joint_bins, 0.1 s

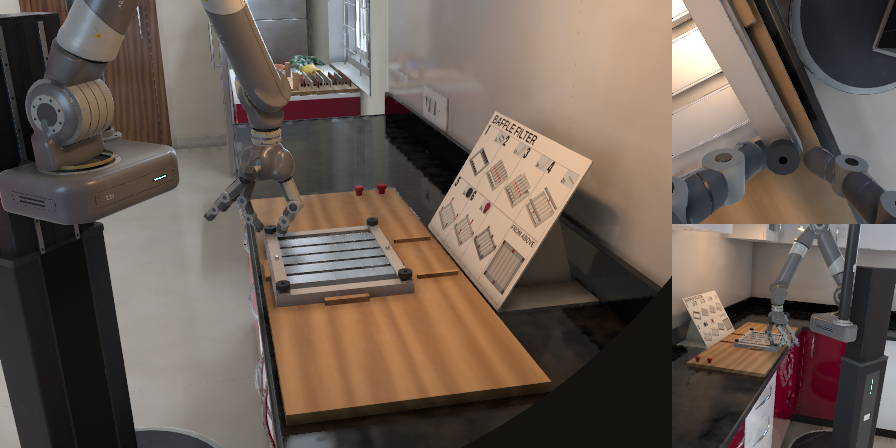R joints -12 27 40 137 -44 32 -118, 287 273 71, -3 0 -100, -98 -20 3, 30, tips 0 -28 176, 30 125 157, 0 25 178, -30 124 157. Torso joints 814. Base. Camera 1110 -828 586, -48 80 -36, 86 50 -3

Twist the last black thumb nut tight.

129 129 129 128 127 128 124 33 128 128 128 128 128 128 128 128 128 128 128 128 128 128 128 128
